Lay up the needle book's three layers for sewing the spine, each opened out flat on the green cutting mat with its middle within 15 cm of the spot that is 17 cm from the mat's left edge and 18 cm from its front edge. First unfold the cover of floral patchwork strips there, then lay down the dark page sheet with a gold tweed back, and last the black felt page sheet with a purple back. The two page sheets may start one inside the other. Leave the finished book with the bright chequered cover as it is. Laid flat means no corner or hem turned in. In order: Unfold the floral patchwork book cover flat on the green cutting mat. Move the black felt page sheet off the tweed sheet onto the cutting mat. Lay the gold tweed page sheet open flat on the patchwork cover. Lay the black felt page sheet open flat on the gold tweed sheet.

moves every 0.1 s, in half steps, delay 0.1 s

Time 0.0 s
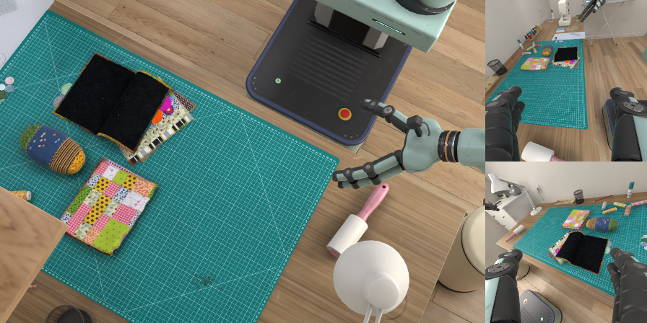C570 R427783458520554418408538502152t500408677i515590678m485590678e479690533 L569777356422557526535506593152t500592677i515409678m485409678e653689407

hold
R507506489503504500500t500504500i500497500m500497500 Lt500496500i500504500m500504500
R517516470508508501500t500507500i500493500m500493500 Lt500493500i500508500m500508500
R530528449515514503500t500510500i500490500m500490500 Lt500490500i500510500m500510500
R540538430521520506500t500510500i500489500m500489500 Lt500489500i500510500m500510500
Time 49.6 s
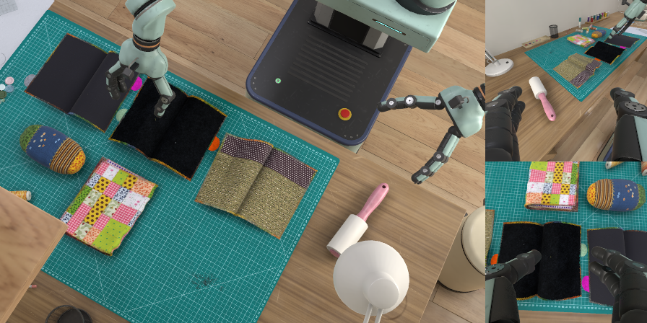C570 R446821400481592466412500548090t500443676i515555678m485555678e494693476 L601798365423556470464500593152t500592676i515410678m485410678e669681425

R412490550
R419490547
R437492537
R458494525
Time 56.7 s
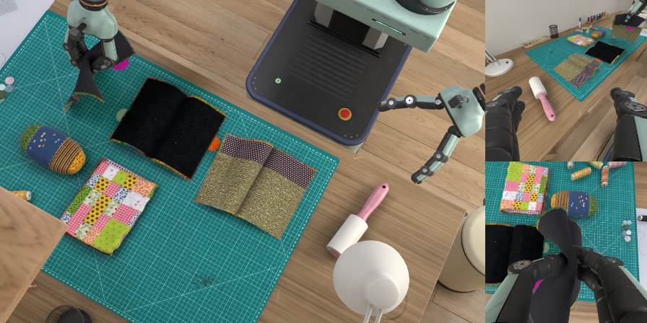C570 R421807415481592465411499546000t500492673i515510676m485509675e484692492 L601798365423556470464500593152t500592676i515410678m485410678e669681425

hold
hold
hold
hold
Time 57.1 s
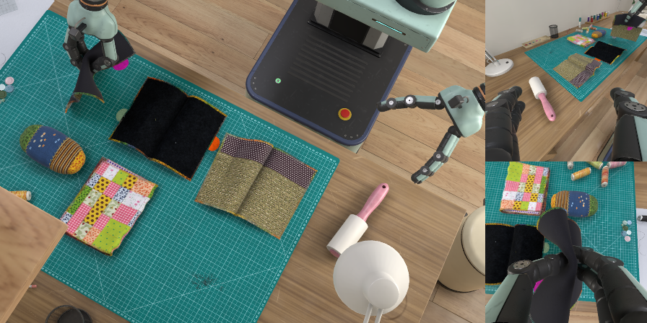C570 R421807415481592465411499546000t500492673i515510676m485509675e484692492 L601798365423556470464500593152t500592676i515410678m485410678e669681425

hold
hold
hold
hold
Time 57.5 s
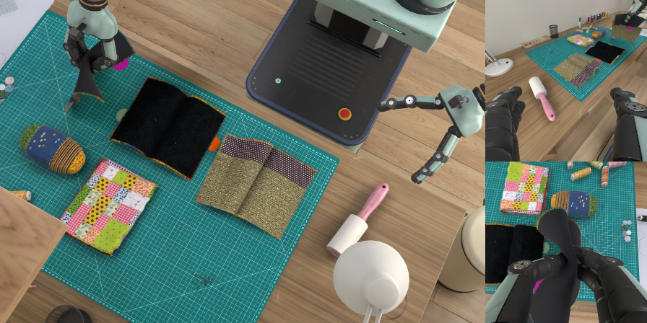C570 R421807415481592465411499546000t500492673i515510676m485509675e484692492 L601798365423556470464500593152t500592676i515410678m485410678e669681425

hold
hold
hold
R518488487
R539476475
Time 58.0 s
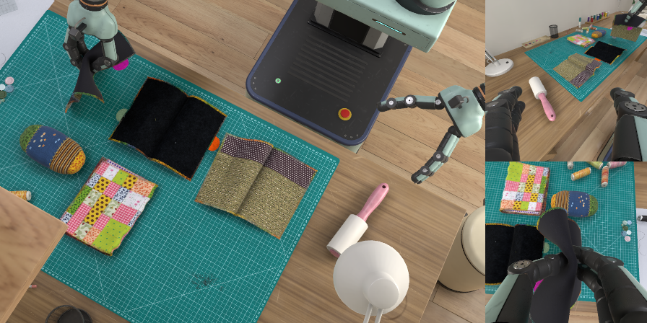C570 R422807415481592465411499546000t500493673i515510676m485510675e484692492 L601798365423556470464500593152t500592676i515410678m485410678e669681425

R563464460
R577456451
R584452448
R586452446
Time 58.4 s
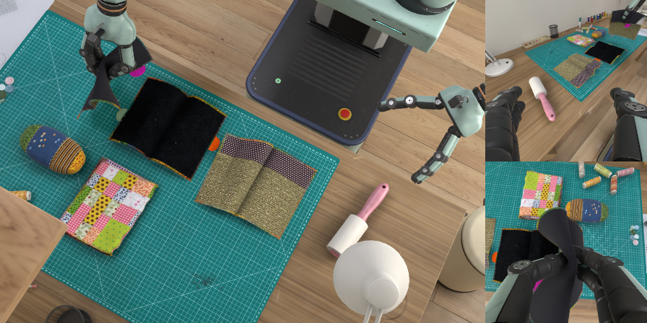C570 R435799406481592465411499546000t500493673i515510676m485509675e491688490 L601798365423556470464500593152t500592676i515410678m485410678e669681425

R587452445
R586452444
R587460442
R589474444502502499500e540492477
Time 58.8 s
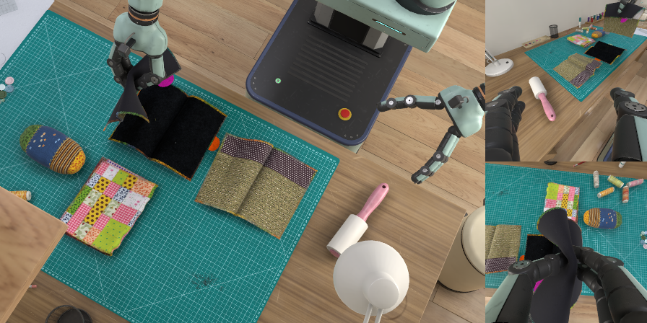C570 R453789394481592465411499546000t500493673i515510676m485509675e503683487 L601798365423556470464500593152t500592676i515410678m485410678e669681425

R586492446e537498472
R580508449e537504464
R577524451
R574536454
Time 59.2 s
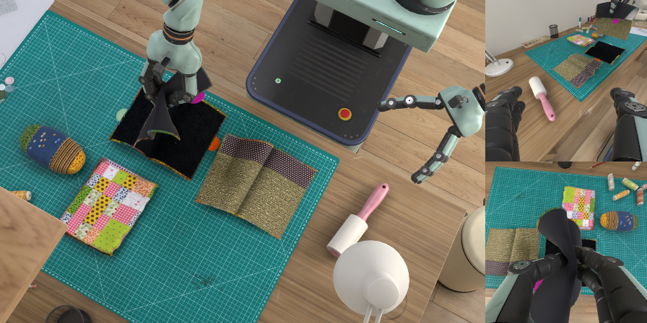C570 R471788383481592466412499547000t500493673i515510676m485509675e511682481 L601798365423556470464500593152t500592676i515410678m485410678e669681425

R571542454
R571542454
R571540454
R571542456
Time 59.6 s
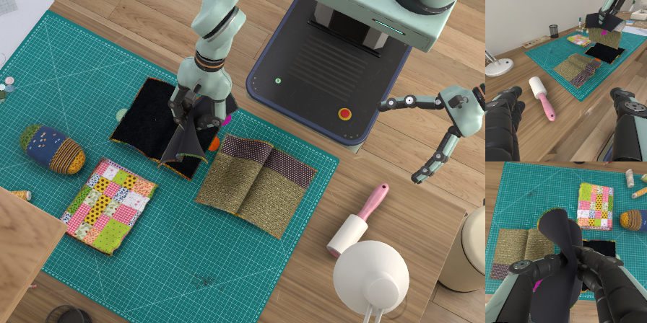C570 R486797373481592466412499547000t500493673i515510676m485509675e519685470 L601798365423556470464500593152t500592676i515410678m485410678e669681425

R571544456
R569544458
R564544462
R555544467
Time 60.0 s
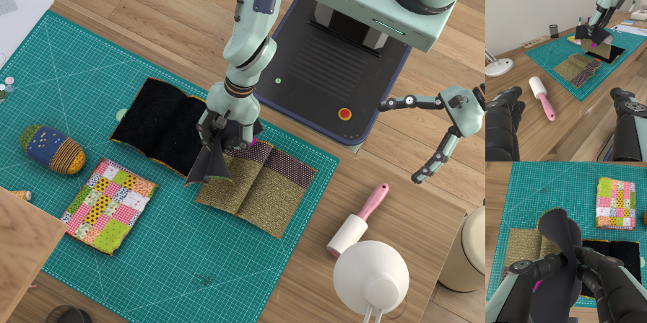C570 R500806364481592466412499547000t500493673i515510676m485509675e529691460 L601798365423556470464500593152t500592676i515410678m485410678e669681425

R548544473
R543546477
R542548478
R539548481
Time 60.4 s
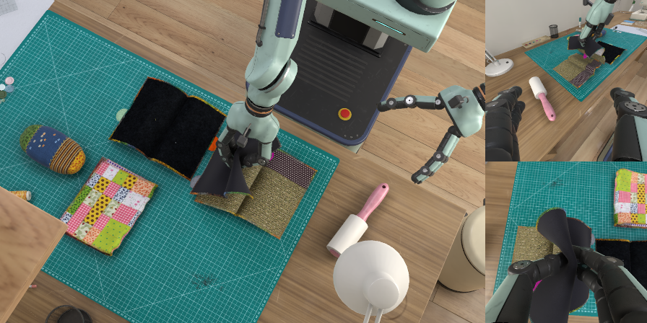C570 R510816358481592466412499547000t500493673i515510676m485509675e536697452 L601798365423556470464500593152t500592676i515410678m485410678e669681425

R539548481
R537548482
R533542483
R527534485i500483492m500485493
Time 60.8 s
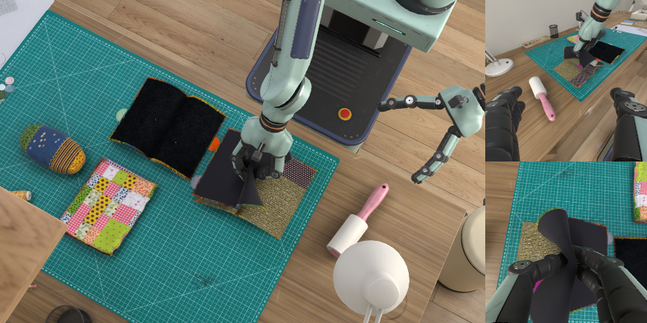C570 R518826354481592466412499547000t500493673i515510676m485509675e542704445 L601798365423556470464500593152t500592676i515410678m485410678e669681425

R515520493t500504497i500497498m500499499
R506506498t500474504i500524503m500525503
Rt500457505i500543503m500535504
Rt500456504i500544502m500543502
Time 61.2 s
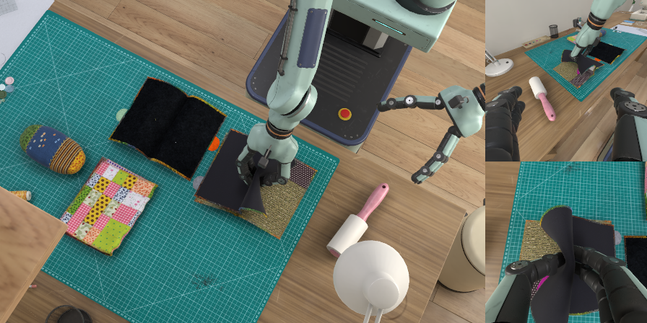C570 R521829352481592466412499547015t500482675i515519677m485520677e545708442 L601798365423556470464500593152t500592676i515410678m485410678e669681425

Rt500469500
Rt500486499i500512499
Ri500503499
Rt500499500m500502500
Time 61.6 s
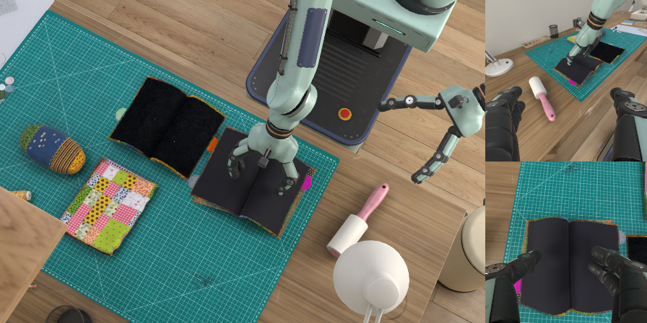C570 R521829352482592466412500547089t500443677i515555678m485555678e545707443 L601798365423556470464500593152t500592676i515410678m485410678e669681425

hold
hold
hold
R500496500
R500482500
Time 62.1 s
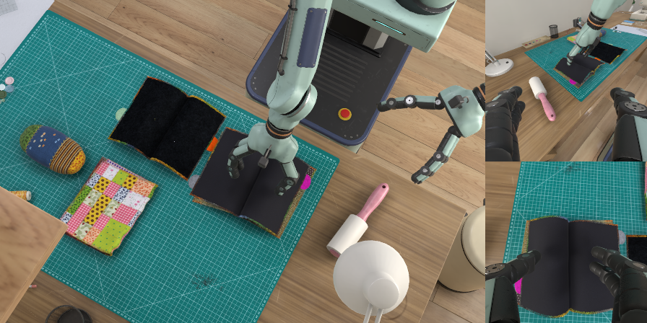C570 R521829352482592466412500547090t500443677i515555678m485556678e545707443 L601798365423556470464500593152t500592676i515410678m485410678e669681425

R500466500
R497458503
R490458506t500498500i500502500m500502500
R474466519500500500500t500496500i500504500m500504500e475472523
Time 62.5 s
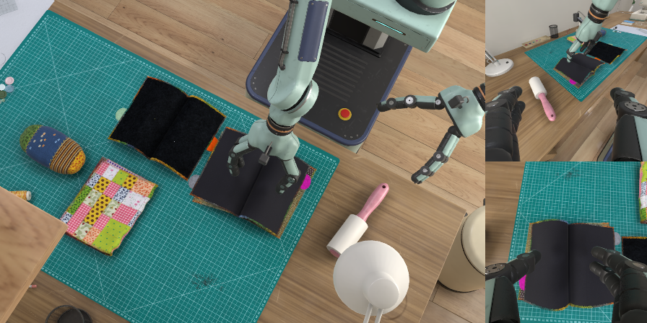C570 R521824352482592466411500546090t500443677i515555678m485556678e545704445 L601798365423556470464500593152t500592676i515410678m485410678e669681425

R458474530
R436486546i500503500m500502500
R421496556
R412500560
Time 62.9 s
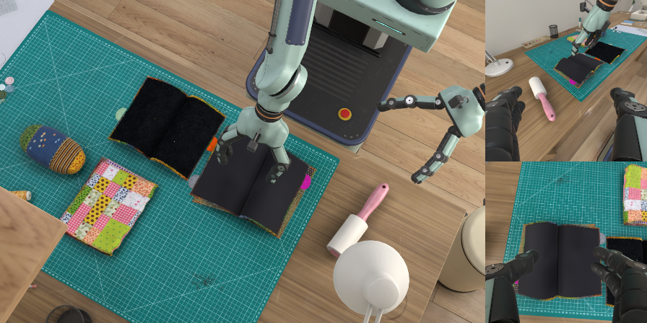C570 R513818358482592465411500546097t500439677i515559678m485559678e538698450 L601798365423556470464500593152t500592676i515410678m485410678e669681425

R411500562500498500500
R412500563
R412500563
R417500559
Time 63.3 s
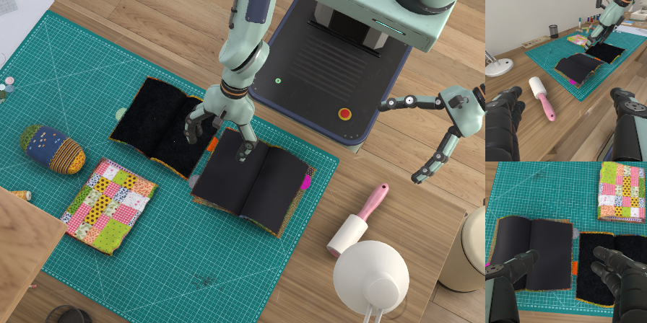C570 R494818371482592465411500545097t500439677i515559678m485559678e525693458 L601798365423556470464500593152t500592676i515410678m485410678e669681425

R424500553
R444500539
R464498525
R483500514
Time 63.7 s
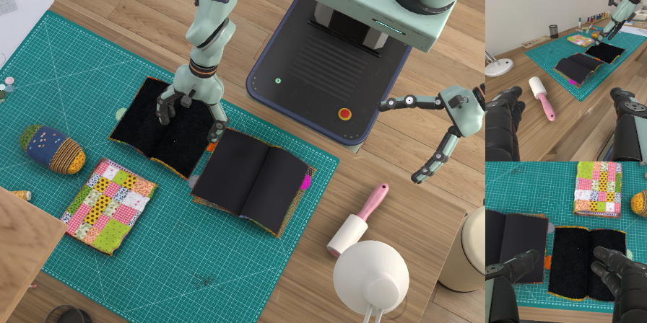C570 R479818382482592465411500546098t500439677i515559678m485559678e514691465 L601798365423556470464500593152t500592676i515410678m485410678e669681425

R494500505
hold
hold
hold
R494520500501502502500t500504500i500496500m500497500
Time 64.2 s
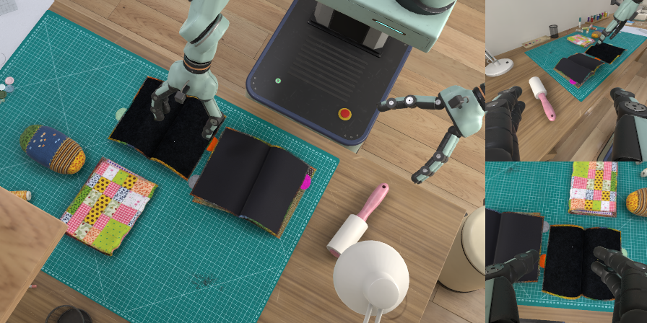C570 R477818384482592465411500546098t500439677i515559678m485559678e513691466 L601798365423556470464500593152t500592676i515410678m485410678e669681425

R488542502503502503500t500506500i500495500m500495500
R486558502502502506500i500495500
R487558500502504506500t500502500i500498500m500498500
R493550501t500510499i500491500m500492500
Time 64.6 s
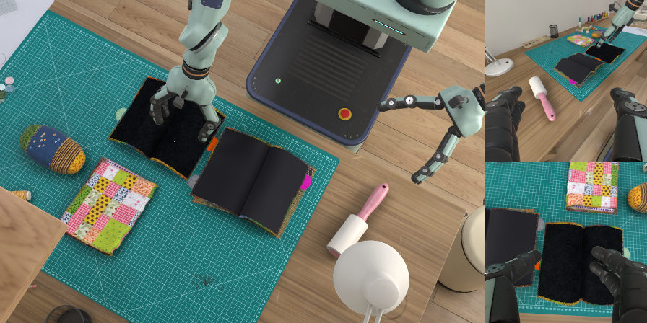C570 R475825384480592467412497547089t500444677i515555678m485555678e513694461 L601798365423556470464500593152t500592676i515410678m485410678e669681425

R496538501500500503500t500499500i500499500m500498500
R497534503500500503500t500503500i500497500m500496500
R498532501t500496500i500503500m500502500
R500532500m500502500
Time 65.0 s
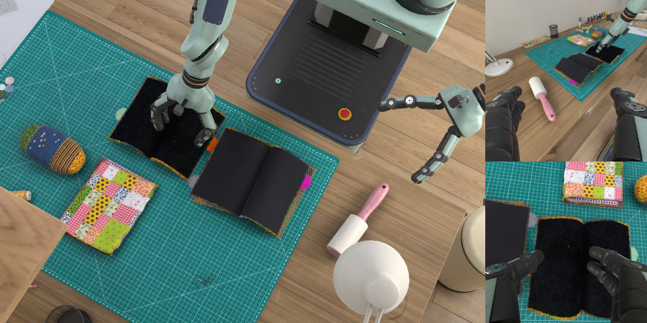C570 R473834385477592468412495548082t500447677i515551678m485551678e515700454 L601798365423556470464500593152t500592676i515410678m485410678e669681425

R500528500t500501500i500498500m500498500
R500518500i500498500m500498500
Rt500514498i500489499m500489499
Rt500526496i500481498m500480498
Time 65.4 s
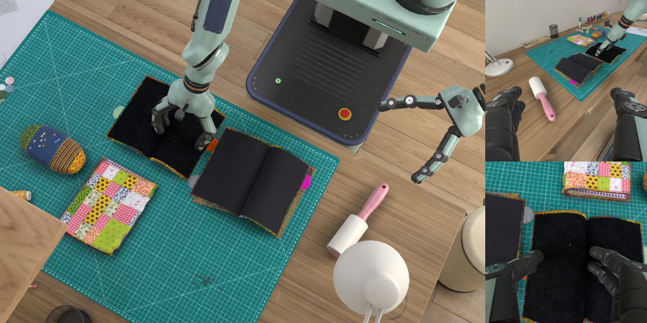C570 R473840384477592468412494548082t500447677i515551678m485552678e515703451 L601798365423556470464500593152t500592676i515410678m485410678e669681425

Rt500533493i500475496m500473496
R503502500500500500500t500527493i500477496m500474495
R503500500501500502500t500516496i500484497m500482497
Rt500501501i500496500m500496500
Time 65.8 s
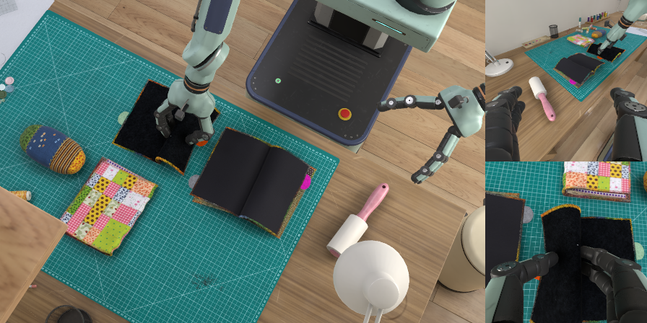C570 R473840384476592468412494548027t500479671i515528675m485528675e515704451 L601798365423556470464500593152t500592676i515410678m485410678e669681425

Rt500490505i500505503m500505503
Rt500480506i500514504m500514504
Rt500486505i500507503m500508503
R500500500501500502500t500489503i500507502m500508502
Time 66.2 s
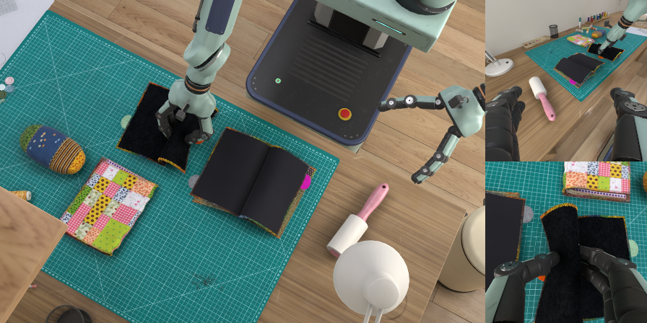C570 R473840384476592468412493548031t500474674i515528676m485527676e516703451 L601798365423556470464500593152t500592676i515410678m485410678e669681425

Rt500498501i500501500m500503501
Rt500503500i500498500m500499501
Rt500509498i500493498m500494499
R500500500501500502500t500518495i500486497m500487497
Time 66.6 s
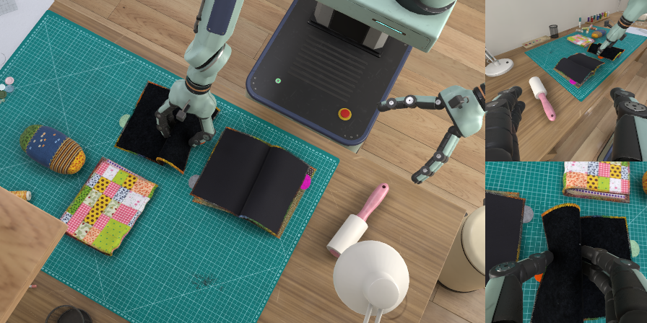C570 R474840384475592469412492548044t500466676i515533678m485531677e517703450 L601798365423556470464500593152t500592676i515410678m485410678e669681425

Rt500527490i500479494m500479494
Rt500523491i500481494m500480494
Rt500511497i500489498m500489498
Rt500499503i500498501m500497501
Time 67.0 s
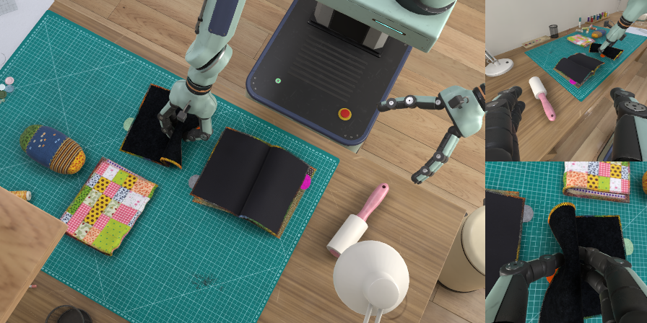C570 R474840384475592470412492548000t500491668i515514673m485514673e518704450 L601798365423556470464500593152t500592676i515410678m485410678e669681425

R500498500t500494505i500503503m500503503
R500496500500500503500t500493505i500503503m500503503
Rt500496503m500502502
R500500500501500502500i500500501m500500501
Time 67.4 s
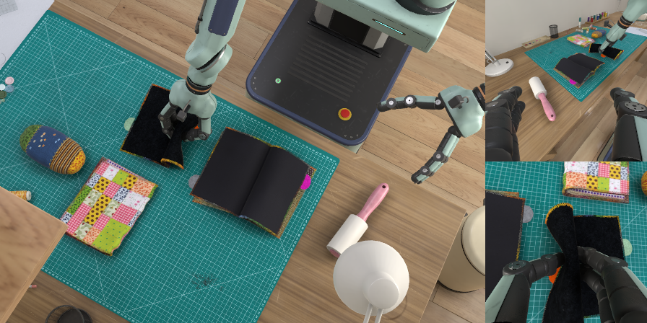C570 R473840384474592469413491548005t500487673i515514675m485514675e519703450 L601798365423556470464500593152t500592676i515410678m485410678e669681425

R500500500503500503500
Rt500504499i500496499m500496499
Rt500505499i500496499m500496499
R500500500i500496499
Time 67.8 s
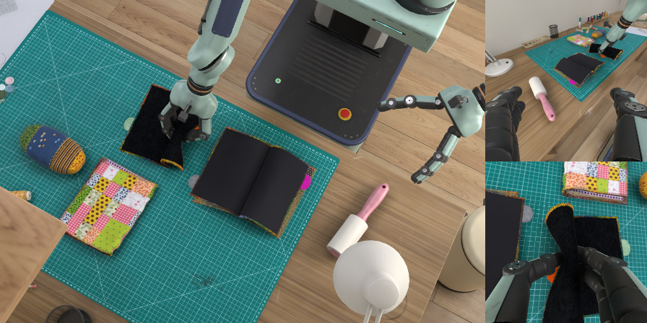C570 R474839384472591470413489547006t500486674i515514676m485514676e521704449 L601798365423556470464500593152t500592676i515410678m485410678e669681425

Rt500505499i500495499m500496499
Rt500505498i500495498m500495498
Rt500506498i500495499m500494499
Rt500506498i500495499
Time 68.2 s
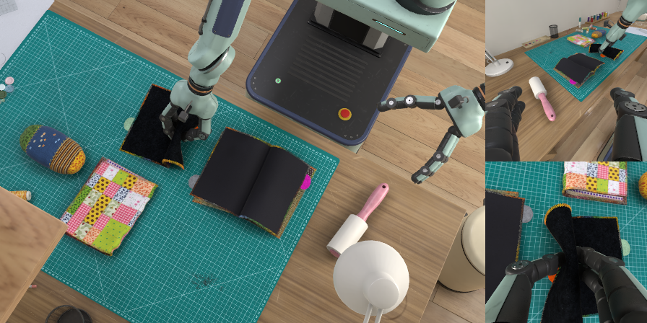C570 R474839384472591470413489548000t500490673i515510676m485511676e521704449 L601798365423556470464500593152t500592676i515410678m485410678e669681425

hold
Rt500507497i500494498m500494498
Rm500493498
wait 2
R500498500t500508497i500494498
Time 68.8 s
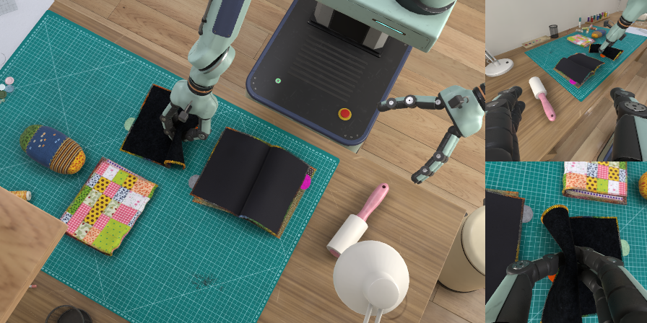C570 R474839384472591470413489547000t500490674i515509676m485509677e521704449 L601798365423556470464500593152t500592676i515410678m485410678e669681425

R500496500
R500482500
R500468500m500493497
R500458500499500498500t500508497i500493498e489472527
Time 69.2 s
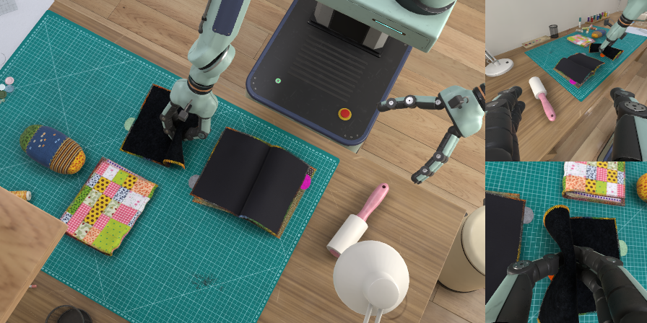C570 R473837384472591470413489547000t500490674i515509676m485510677e521703449 L601798365423556470464500593152t500592676i515410678m485410678e669681425

R503452500
R502438499498500494500
R507422496496500493500t500509496m500492497
R507410496495500491500t500510496i500492497m500491497
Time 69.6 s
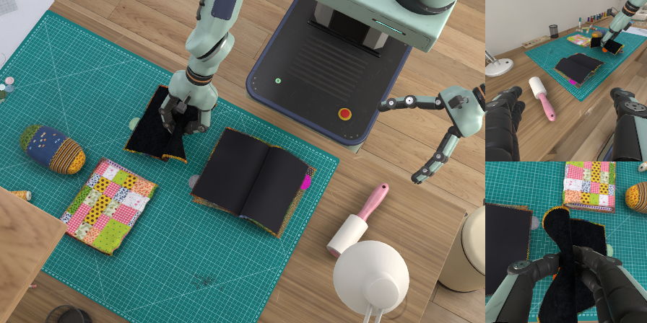C570 R474825384475592469412492548000t500490674i515509677m485510677e519696456 L601798365423556470464500593152t500592676i515410678m485410678e669681425

R507412496497500490500t500509496i500493497m500492497
R503428497497500490500t500512495i500491496m500489496
R500450497t500515493i500488495m500487494
R502474499t500518491i500486494m500485493
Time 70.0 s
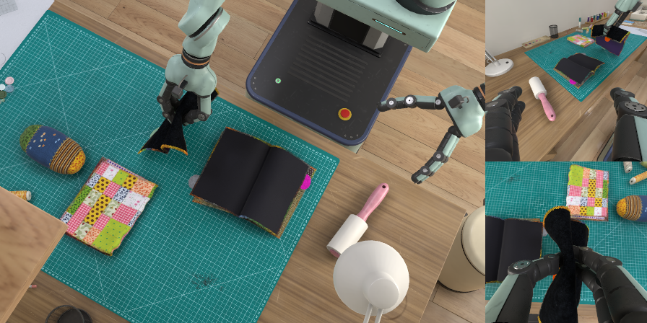C570 R475809384480592466412499548000t500491675i515509677m485509677e515688469 L601798365423556470464500593152t500592676i515410678m485410678e669681425

R503492497499500498500t500513494i500490496m500488495
R500500500t500509496i500493497m500491497
hold
hold
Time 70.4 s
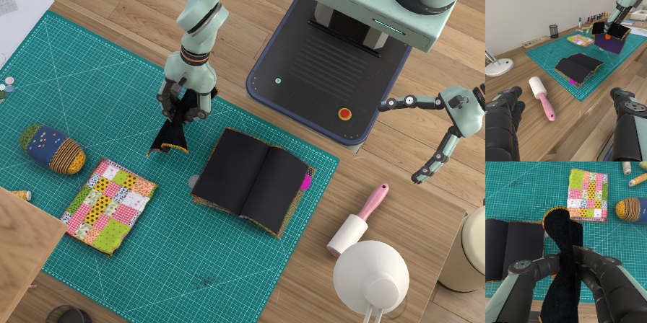C570 R476807383481592466412500548000t500491675i515509677m485510677e514686471 L601798365423556470464500593152t500592676i515410678m485410678e669681425

Rm500491496
Ri500492497
hold
hold
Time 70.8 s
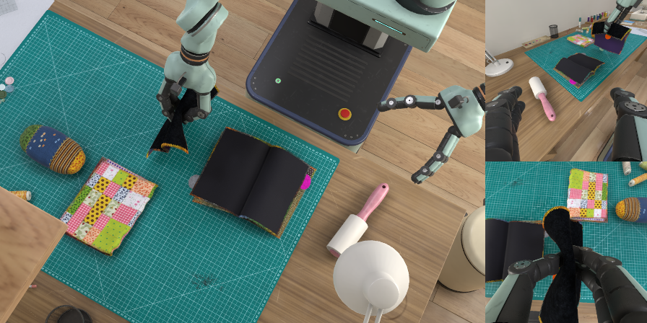C570 R476807383481592465412500548000t500491675i515509677m485509677e514686471 L601798365423556470464500593152t500592676i515410678m485410678e669681425

hold
hold
hold
R518486487
R537472472500498500500
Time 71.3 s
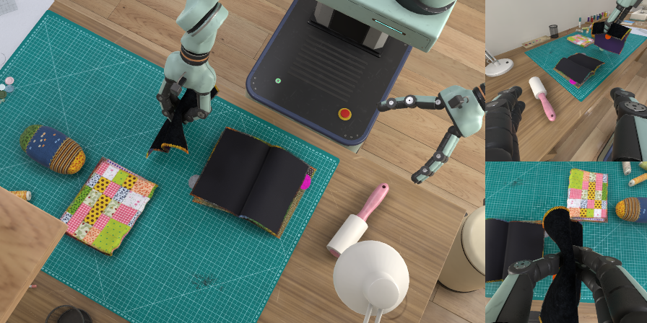C570 R476807383481592466412500548000t500491675i515509677m485509677e514686471 L601798365423556470464500593152t500592676i515410678m485410678e669681425

R556460455t500511495i500491496m500490496
R567460446501496502500t500510496i500492497m500491496e537500485
R573478444
R572502445
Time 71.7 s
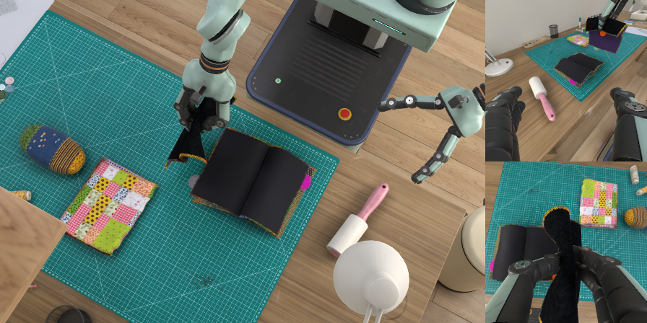C570 R488799373482592465411499546000t500491675i515509677m485509677e520686469 L601798365423556470464500593152t500592676i515410678m485410678e669681425

R570526447
R564540452
R556546461t500512495i500491496m500489496
R550546469
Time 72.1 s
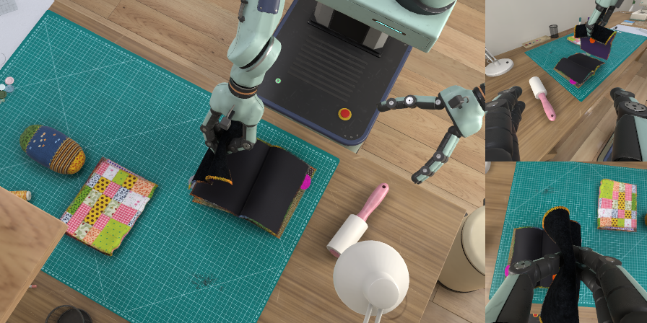C570 R502805363481592466411499546000t500491675i515509677m485510678e530690460 L601798365423556470464500593152t500592676i515410678m485410678e669681425

R543544474t500510495m500490496
R540546477
R537546479
R537548482t500511495
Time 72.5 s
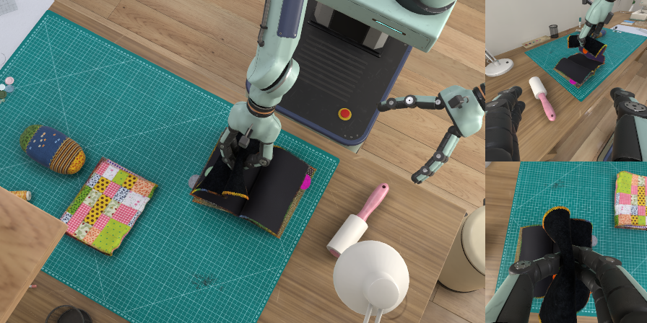C570 R511815357481592466411499546000t500491675i515509677m485510678e536697452 L601798365423556470464500593152t500592676i515410678m485410678e669681425

R537548482
R537546482
R534540485
R527532488t500510496i500492497
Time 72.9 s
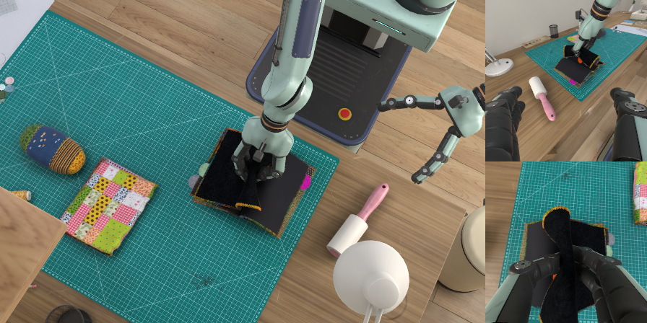C570 R519825353481592466411499546000t500491675i515509677m485510678e542704446 L601798365423556470464500593152t500592676i515410678m485410678e669681425

R515518493t500497500i500505500m500503500
Rt500472503i500528503m500527502
Rt500460502i500542501m500542501
Rt500465502i500535501m500536501
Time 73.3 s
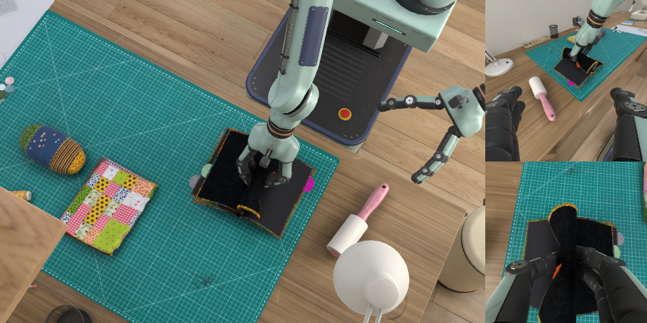C570 R522828352481592466411499546022t500477677i515522679m485522679e545707443 L601798365423556470464500593152t500592676i515410678m485410678e669681425

Rt500474498i500525498m500526498
hold
Rt500492499
hold
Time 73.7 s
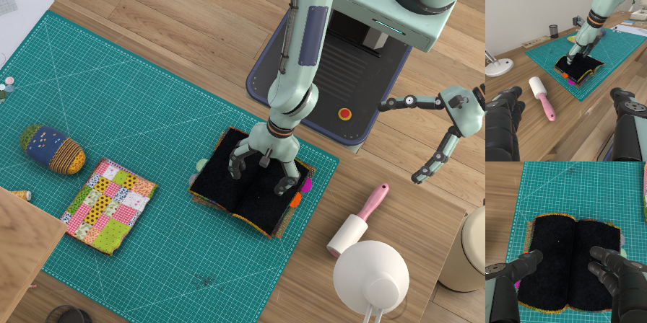C570 R522828352481592465411499546087t500445676i515554678m485554678e545707443 L601798365423556470464500593152t500592676i515410678m485410678e669681425

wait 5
R500498500
R500482500
R500466500
R498456501
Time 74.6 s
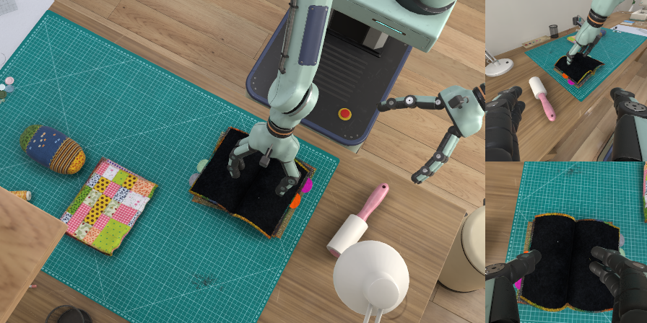C570 R522827352482592465411499546090t500443677i515555678m485556678e545706444 L601798365423556470464500593152t500592676i515410678m485410678e669681425

R495458504t500502500i500498500m500498500
R490470513t500505500i500495500m500495500
R485484520t500508500i500495500m500495500
R487496516t500505500i500495500m500495500
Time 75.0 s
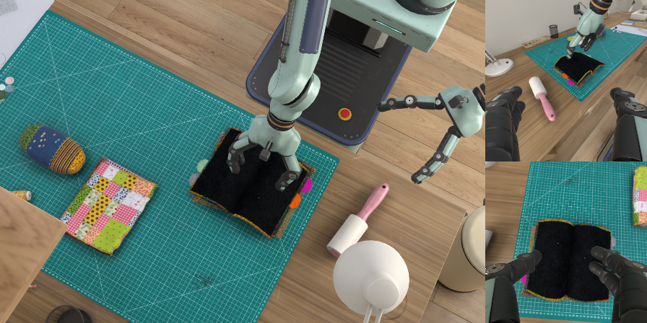C570 R521819353482592465411499546087t500444677i515554678m485554678e544701447 L601798365423556470464500593152t500592676i515410678m485410678e669681425

Rt500505500i500495500m500495500
Rt500504500i500495500m500495500
Ri500498500m500498500
Rt500510499i500492500m500492500
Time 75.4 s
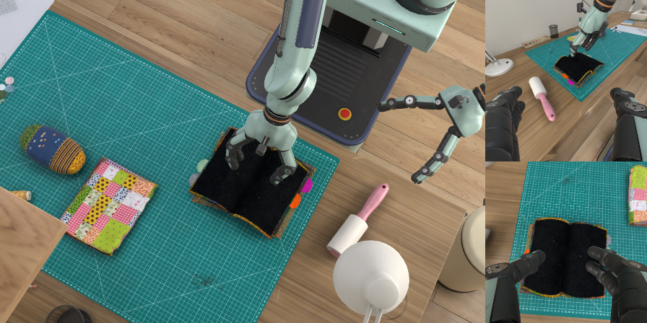C570 R519818355482592465411499546074t500451677i515548678m485548678e543700449 L601798365423556470464500593152t500592676i515410678m485410678e669681425

R499510498501502502500t500501500i500499500m500499500
R495526494504504505500t500499500m500499500
R495540491507506505500
R496544493504506505500e511534473
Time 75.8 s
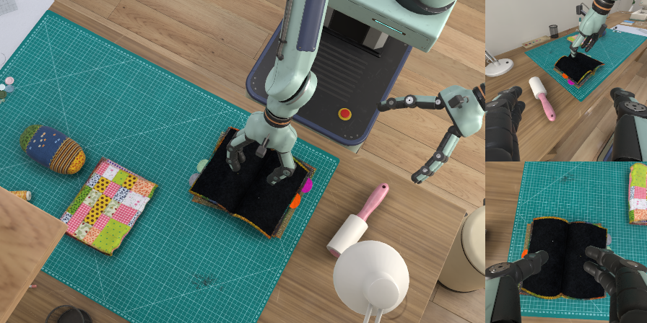C570 R519820355480592467412498547067t500455677i515544678m485545678e545702447 L601798365423556470464500593152t500592676i515410678m485410678e669681425

R497542497503504503500e508530478
R499538498
R500538500
R500536500
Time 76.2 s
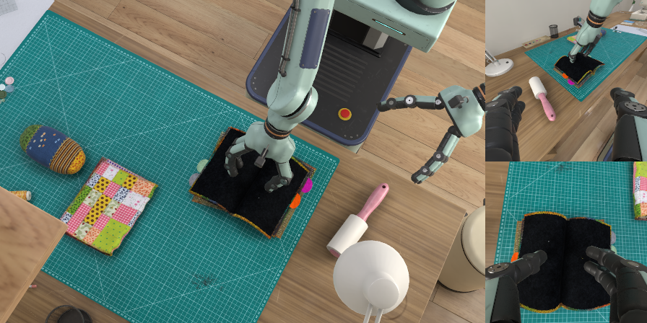C570 R518829354477593470413494549069t500453677i515545678m485545678e547709442 L601798365423556470464500593152t500592676i515410678m485410678e669681425

R500536500
R500532500
R500524500
R500512500
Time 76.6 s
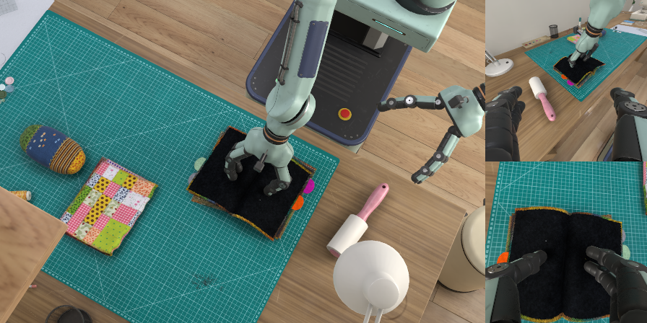C570 R518837353477593470413494549070t500453677i515545678m485546678e547713439 L601798365423556470464500593152t500592676i515410678m485410678e669681425

hold
hold
R500484500
R500466500
